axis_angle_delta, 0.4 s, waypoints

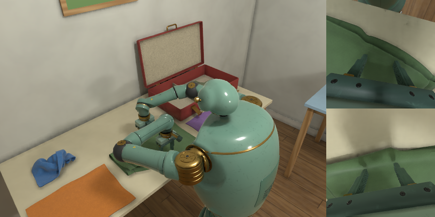R 595 -9 53, 0 -1 -100, -13 -99 1, 65. L 403 21 52, 0 1 -100, 13 99 1, 65. Base. Camera -271 747 1037, 56 -60 -57, -75 -67 -4

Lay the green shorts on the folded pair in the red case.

right position: 0.0 0.0 -2.2; rotation: 0.24 -0.96 0.16 0.1
left position: 0.0 -0.3 -2.2; rotation: -0.08 -0.45 -0.89 0.8; gripper: 6.6
base: 0.0 0.0 0.0
